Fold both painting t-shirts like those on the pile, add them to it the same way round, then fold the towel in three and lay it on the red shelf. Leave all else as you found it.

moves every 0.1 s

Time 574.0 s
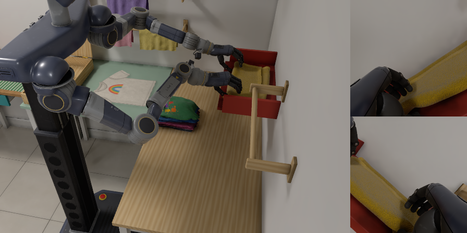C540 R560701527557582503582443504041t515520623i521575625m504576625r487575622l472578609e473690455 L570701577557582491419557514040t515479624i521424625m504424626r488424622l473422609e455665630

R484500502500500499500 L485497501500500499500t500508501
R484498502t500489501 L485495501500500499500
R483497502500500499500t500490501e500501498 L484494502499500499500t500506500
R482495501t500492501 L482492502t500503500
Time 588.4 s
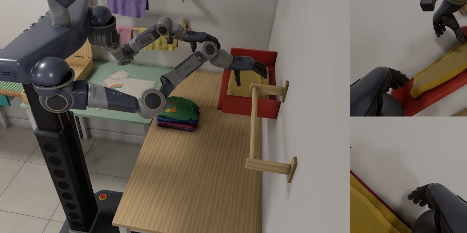C540 R577684527545589503589455506091t515494624i521599626m504599625r487600621l472597606e480673467 L539688582551585491416552514090t515506624i521401626m504401626r488400621l473402606e435707615

R469490501500499499500l500502499e499509486 L491497504501500505500
R467492498500498500500e499508484 L491496504501500505500
R463494495500497501500 L492496504501500506500
R461494491500497501500 L492497504501500506500
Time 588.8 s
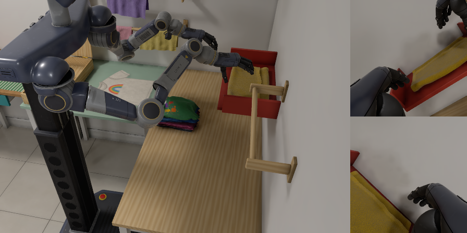C540 R563680527546589505588454508090t515494624i521599626m504599625r487600621l472599605e479678460 L535687584544590493412544515090t515506624i521401626m504401626r488400621l473402606e435702619

R459495488500497501500 L492497505501500506500
R458495486500497501500 L492496506501500506500
R458496484 L492497505501500507500
R460498482499498502500e493511481 L492498505501500507500
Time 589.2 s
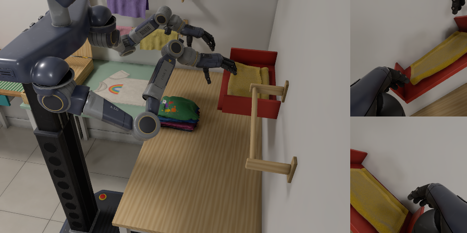C540 R545678522545589507588454511090t515494624i521599626m504599625r487600621l472599605e476686451 L532686587535594494408535515090t515506624i521401626m504401626r488400621l473402606e437697622

R463500481499497502500e493509480 L493498505501500506500
R466501480499497502500 L494499504501500504500
R468502479499497503500 L494499503501500504500
R470504478499497503500 L494499504501500504500
